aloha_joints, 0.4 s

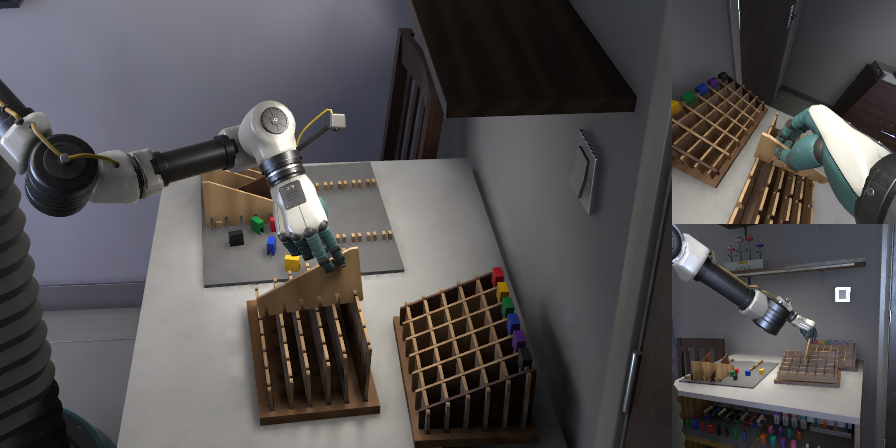R joints 6 53 78 7 -90 124, 351 -713 188, 27 -27 -92, -60 -80 6, 0, tips 15 39 124, 23 54 125, 6 55 125, -10 43 56, -22 42 51. Torso joints 442. Base. Camera -529 -1689 1067, 57 63 -53, 74 -68 -1
[0.107, 0.928, 1.355, 0.126, -1.570, 2.170, 0.00, 0.015, 0.039, 0.124, 0.023, 0.054, 0.125, 0.006, 0.055, 0.125, -0.010, 0.043, 0.056, -0.022, 0.042, 0.051, 0.442, 0.000, 0.000, 0.000]

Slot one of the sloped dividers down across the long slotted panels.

[0.115, 0.903, 1.324, 0.102, -1.545, 2.166, 0.01, 0.017, 0.054, 0.119, 0.022, 0.047, 0.122, 0.005, 0.046, 0.121, -0.011, 0.043, 0.055, -0.022, 0.042, 0.051, 0.442, 0.000, 0.000, 0.000]
